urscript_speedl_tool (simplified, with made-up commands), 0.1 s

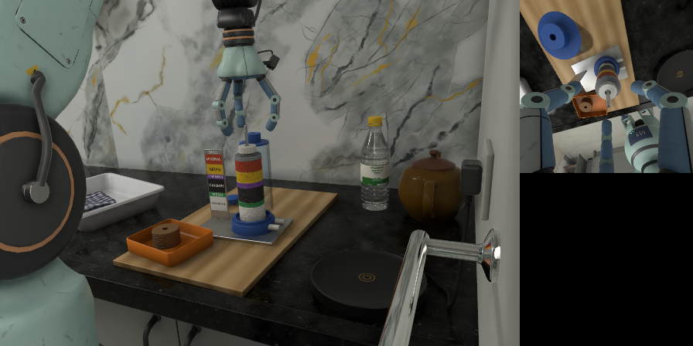R -37 130 808, 0 100 -1, 25 -1 -97, 81, tips 0 -49 147, 42 24 147, -41 24 147. Base. Camera 369, -2 28 96, 100 7 0

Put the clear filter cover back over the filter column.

speedl(in_tool([0.041, -0.067, -0.084, -0.01, 0.00, -1.69]), a=5)
rq_move(105)
set_thumb([0.000, 0.000, 0.000])
set_index([0.000, 0.000, 0.000])
set_middle([0.000, 0.000, 0.000])
set_base([0.000, 0.000, 0.00])
